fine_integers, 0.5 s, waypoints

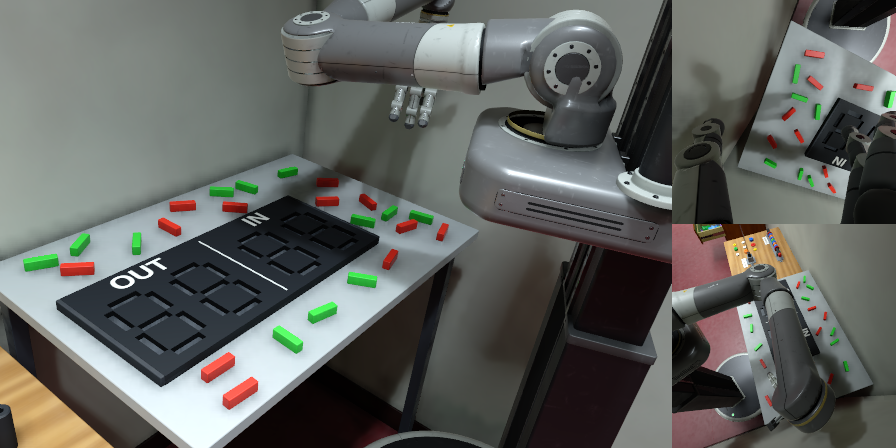R 302 -405 1056, 0 0 -100, 0 100 0, 152, tips 0 -93 176, 30 122 160, 0 90 178, -30 122 160. Camera 154 883 1439, 20 -86 -48, -95 -28 11
30237,-40500,105649,10,-31406,0,15230,0,-9258,17595,3034,12158,15979,0,9013,17823,-3034,12158,15979

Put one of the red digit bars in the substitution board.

30208,-40505,96152,10,-31414,6,15230,0,-9233,17606,3034,12618,15528,0,9012,17824,-3034,12618,15528
